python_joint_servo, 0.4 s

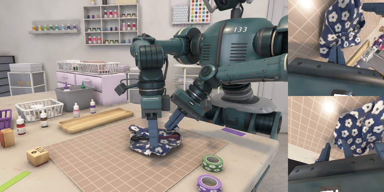R joints 88 0 -97 54 -84 82 -79, 544 30 56, -3 4 -100, -74 -67 0, 36. L joints 81 29 -103 120 -137 56 149, 412 -26 41, 41 -45 -79, 54 -58 61, 2. Torso joints 272. Base. Camera 889 360 271, -67 -71 -21, -73 68 -1
right.servo_j([1.537, -0.006, -1.697, 0.934, -1.471, 1.438, -1.377])
right.gripper.move(0.036)
left.servo_j([1.417, 0.509, -1.791, 2.102, -2.395, 0.971, 2.596])
left.gripper.move(0.002)
torso.move(0.272)
base.move(0.000, 0.000, 0.000)

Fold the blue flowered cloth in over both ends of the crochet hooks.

right.servo_j([1.546, -0.048, -1.717, 0.898, -1.499, 1.438, -1.368])
left.servo_j([1.416, 0.509, -1.791, 2.102, -2.396, 0.970, 2.596])
